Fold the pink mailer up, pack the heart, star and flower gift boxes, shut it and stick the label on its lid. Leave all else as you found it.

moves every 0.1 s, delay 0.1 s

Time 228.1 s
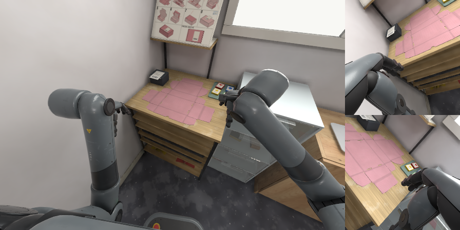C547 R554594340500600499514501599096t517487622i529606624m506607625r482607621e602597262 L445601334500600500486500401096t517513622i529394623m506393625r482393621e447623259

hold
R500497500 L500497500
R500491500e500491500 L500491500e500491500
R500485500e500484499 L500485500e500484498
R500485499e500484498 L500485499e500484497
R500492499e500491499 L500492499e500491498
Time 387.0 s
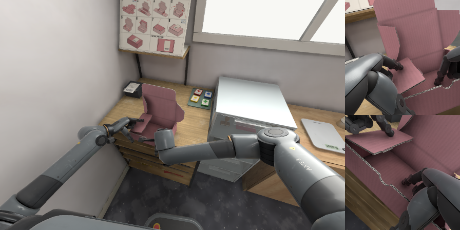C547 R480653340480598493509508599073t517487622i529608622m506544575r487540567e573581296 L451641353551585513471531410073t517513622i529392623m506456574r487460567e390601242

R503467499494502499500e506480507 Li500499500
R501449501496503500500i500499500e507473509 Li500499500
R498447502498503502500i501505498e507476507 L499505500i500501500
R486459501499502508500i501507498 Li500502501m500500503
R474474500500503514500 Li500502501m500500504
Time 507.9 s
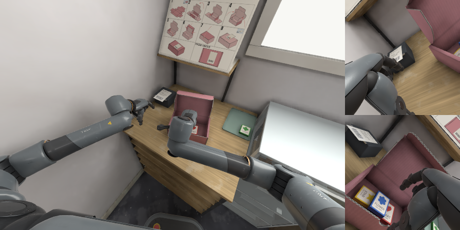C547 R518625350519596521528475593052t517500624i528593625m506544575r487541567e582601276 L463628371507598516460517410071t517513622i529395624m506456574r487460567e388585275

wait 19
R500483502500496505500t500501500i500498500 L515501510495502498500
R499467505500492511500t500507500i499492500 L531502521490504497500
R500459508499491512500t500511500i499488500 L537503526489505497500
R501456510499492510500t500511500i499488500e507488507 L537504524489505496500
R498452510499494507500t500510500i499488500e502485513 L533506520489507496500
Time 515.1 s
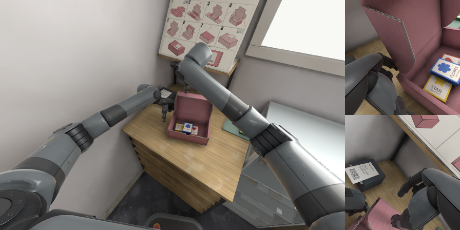C547 R517598386491600496513505599023t517520624i526573625m506544575r487540567e571582295 L497641381520594471430493429071t517513622i529395624m506456574r487460567e421586304

R493519477
R493519475
R493520476
R494520477
R494522478
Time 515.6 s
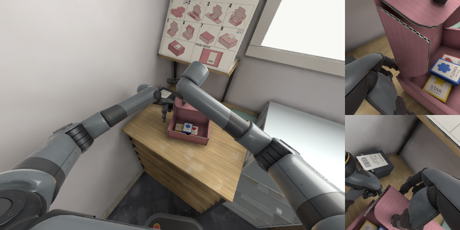C547 R513608373491600496513505599022t517520624i526573625m506544575r487540567e575591289 L497641381520594471430493429071t517513622i529395624m506456574r487460567e421586304

R495524479501500500500
R496528481507500499500i500499500m500501502
R497529485513500498500t500501500m500501503
R498527487516500498500m500501504
R497520488516500498500t500505500i500497500m500500501r500500499e513513480
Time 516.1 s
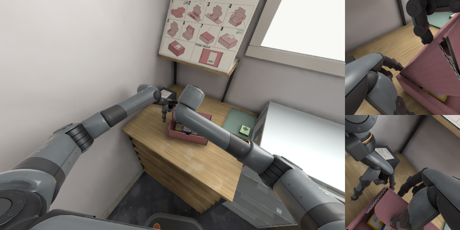C547 R510620363493599511513490599025t517517624i526573625m506544574r487540567e580601278 L497642381520594471430493429071t517513622i529395624m506456574r487460567e421586304

R498512492511500499500t500508499i499494499m500500498r500500498
Rt500508499m500500497r500500497
Rm500500497r500500497
Rm500500497r500500497
Rm500500497r500500497
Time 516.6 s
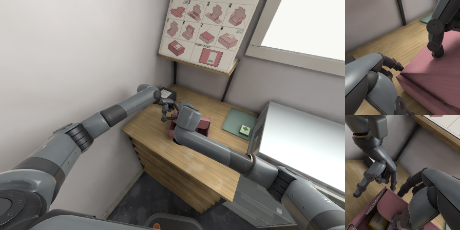C547 R510623361494597524513477596022t517519624i526572625m506544572r487540564e582602275 L497641381520594471430493429071t517513622i529395624m506456574r487460567e420586304

Rt501504499m500500497r500500497
Rt501503500i500497500m500500497r500501498
hold
Rt501502500
Rt500502500i500498500m500500501r500500501
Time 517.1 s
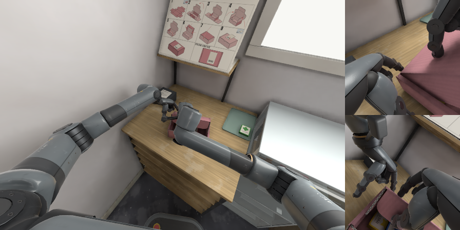C547 R510623361494597524513477596023t517519624i526573625m506544567r487541560e582602275 L497641381520594471430493429071t517513622i529395624m506456574r487460567e420586305

Ri500499500m500500502r500500502
Rt500501500m500500503
Ri500499500r500500502
Rm500500502r500499502
Rm500500502
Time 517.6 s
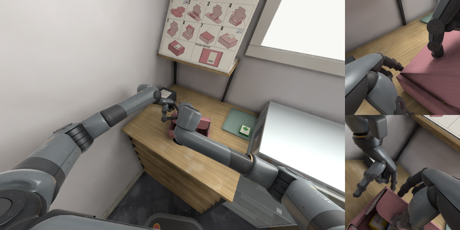C547 R510623361494597524513477597025t517517624i526573625m506544571r487541563e582602275 L497641381520594471430493429071t517513622i529395624m506456574r487460567e420586305

Rt501503500i500498500m500500501
hold
Rt500504499m500500499r500501499
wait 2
Ri500497499
Rt501506500i500495499m500500498r500500499
Rt501507499m500500497r500500498
Rt501508499i500494499r500500497
Rt500507499m500500498
hold
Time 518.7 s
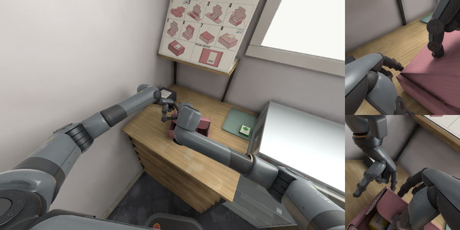C547 R510623361494597524513477596023t517519623i526573625m506544568r487541561e582602275 L497641381520594471430493429071t517513622i529395624m506456574r487460567e420586305

hold
Rm500500499r500501499
R500505497504500499500
R499513491511499498500t501505499i500495499m500500499
R498518487516499497500t501504500
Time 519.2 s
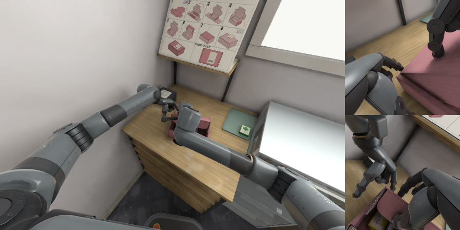C547 R510624360495596529513472595022t517520623i526572625m506544567r487542559e584604272 L497641381520594471430493429071t517513622i529395624m506456574r487460567e421586304

R498519486518500497500i500495500
R498516489514500498500
hold
Rt500503500i499495499
Rt501502500i500496499m500500501r500499501
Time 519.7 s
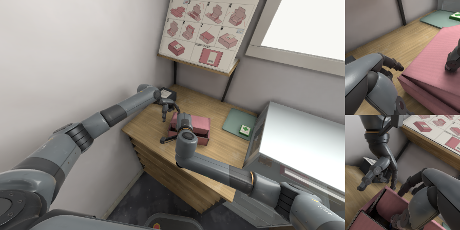C547 R509630356498587549511451587024t517519624i526574625m506544566r487542559e585608265 L497641381520594471430493429071t517513622i529395624m506456574r487460567e420586304

Rm500500502r500499502
Rt501502500i500497500m500500503r500499503
Rt500503499i499494499m500500503
Rt500505499i499493499m500500501r500500501
Ri499494499m500500499r500500499
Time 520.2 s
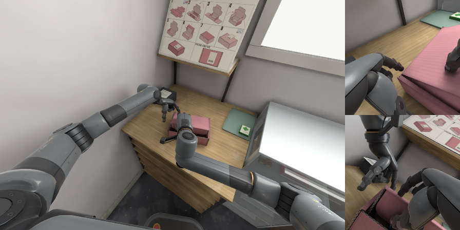C547 R509630356498587549511452587025t517518624i526574625m506544569r487541562e585608265 L497641381520594471430493429071t517513622i529395624m506456574r487460567e420586304

Rt501507499i500492499m500500498r500501498
hold
hold
Rm500500499
hold
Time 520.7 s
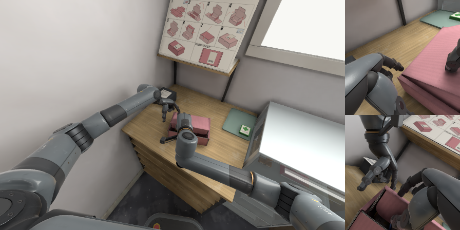C547 R509630356498587549511451587024t517519623i526573625m506544567r487542559e585608265 L497641381520594471430493429071t517513622i529395624m506456574r487460567e420586304

Rr500500499
Ri500494499m500500499
Rt501505500
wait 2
Rt501504499i500495499
Rt501503499i500496499m500500501r500500501
Rt501502500m500500502r500499502
Rt500505499i499494499
Rt500507499i499492499
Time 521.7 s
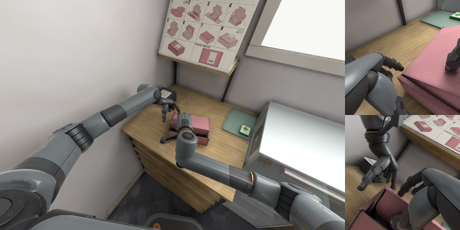C547 R509630356498587549511452587025t517518624i526574625m506544568r487541561e585608265 L497641381520594471430493429071t517513622i529395624m506456574r487460567e420586304

hold
Rr500501499
Rt501506500
hold
R500501499t501504499i500495499
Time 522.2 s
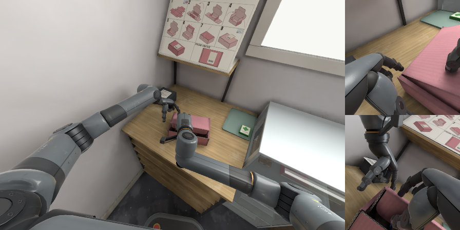C547 R509630356498587549511452587023t517519624i526573625m506544568r487542560e585608265 L497641381520594471430493429071t517513622i529395624m506456574r487460567e420586304

R504503493495499501500t500501500i500498500
R509505488491498501500t500499500i500501500
R512507488491499501500t500499500i500501500e513496494
R512510490494500500500t500499500i500500499 L500499501
R512513493497500500500t500498500i500499500 L496494507501500501500
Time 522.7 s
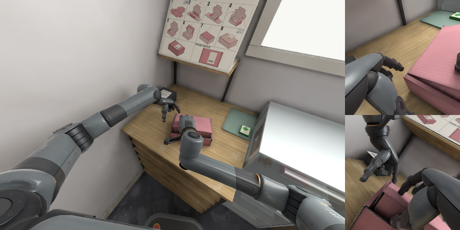C547 R513632351495592540510461591026t517519623i526579625m506544568r487542560e590607263 L497641382520594471430493429071t517513622i529395624m506456574r487460567e421586305

R512517495t499493500i500501500m500500501r500499501 L491488511501498501500
R513521496t498490500i500499500m500500504r500499504 L488484506504492502500
R514524495t496486501m500500505r500499505 L487483498507488504500
R512523493t493482501i500495500m500500504r500499504 L488484493508486504500
R510521491t489476502i499492500m500500503r500500503 L490485492508486504500
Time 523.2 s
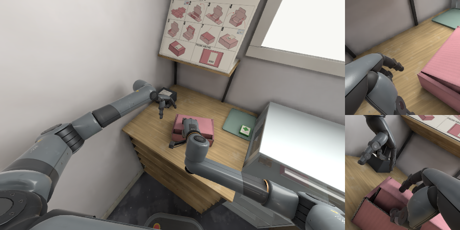C547 R516634348493591540510461591020t525529621i527586625m506544573r487540565e594607259 L491633383519597484443497418071t517513622i529395624m506456574r487460567e412585302

R508520489t488472501i499490500r500500502 L491486492507486504500
R507519489t486468501i499489500 L490487492507486504500
R506519493t485466500i499488500 L488489492507486504500
Rt488478501i499495500 L487492492507485504500
R505521499t493493501i500495500m500500499r500500499 L486494493507485504500e489503487
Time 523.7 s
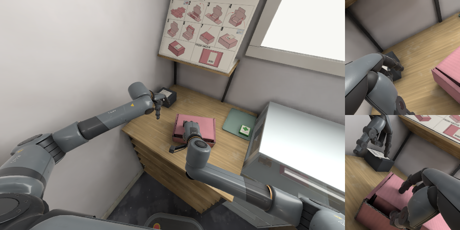C547 R516634344493591541511460591024t522523622i527582625m506544574r487540567e595608256 L484626378514599503467507406071t517513622i529395624m506456574r487460567e403587293

R505522499496500497500t495500501i500493500m500500497r500500497 L485495492506485504500
R505520500t495499501i499488500 L486497492506485504500
Rm500500497r500500497 L486498492506485504500
Rt494490503i499488500m500500497r500500497 L486498492506485505500
Rt494487504i499489500m500500497r500500497 L487498493506486504500
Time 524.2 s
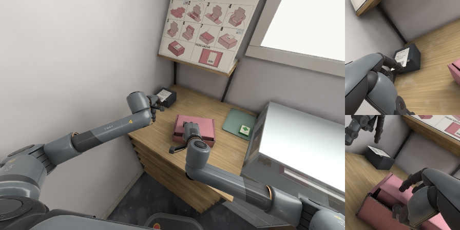C547 R516636344494592539511461592013t524536619i527587625m506544570r487540562e594608256 L475623373504598518494518402071t517513622i529395624m506456574r487460567e399590286

Rt493485504i499491500m500500497r500500497 L492500496503492503500
Rt493484504r500501498 L498501500
Rt493483504i499492500m500500501r500501500
Ri499493500r500500502 L501501502500500500500
Rt493482504m500500503r500500503
